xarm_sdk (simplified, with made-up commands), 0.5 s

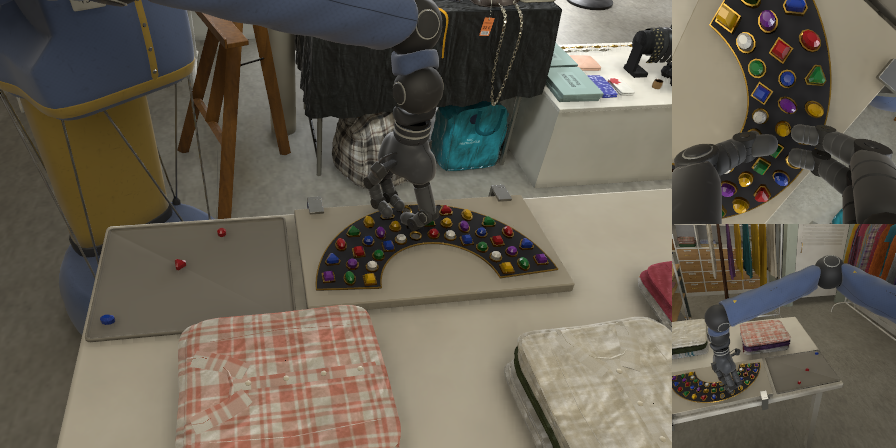R 857 141 27, -1 0 -100, -100 9 1, 13, tips 0 -19 159, 15 18 160, -15 17 160. Base. Camera 1339 -530 725, -52 54 -66, 70 71 3
arm.set_servo_cartesian([857.1, 140.9, 26.6, 179.6, -0.3, -94.9])
arm.set_gripper_position(74)
arm.move_thumb(0.0, -18.8, 158.8)
arm.move_index(15.2, 17.5, 160.4)
arm.move_middle(-15.2, 16.6, 159.9)
base.move(0.0, 0.0, 0.0)

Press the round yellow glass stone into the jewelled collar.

arm.set_servo_cartesian([859.5, 141.5, 11.8, 179.6, -0.3, -94.9])
arm.move_thumb(0.0, -19.4, 158.8)
arm.move_index(15.2, 17.0, 160.4)
arm.move_middle(-15.2, 16.9, 159.6)
